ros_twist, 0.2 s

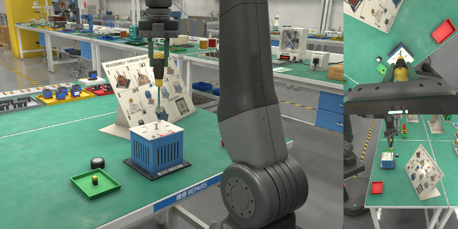R 374 -367 302, 0 0 -100, -96 -28 0, 31. Base. Camera 86 553 469, 25 -91 -32, -96 -26 1

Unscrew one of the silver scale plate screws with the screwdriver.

twist: {linear: {x: 0.004, y: 0.001, z: 0.001}, angular: {x: 0.00, y: 0.00, z: -2.12}}
gripper: {position: 0.021}
cmd_vel: {linear: {x: 0.000, y: 0.000}, angular: {z: 0.00}}
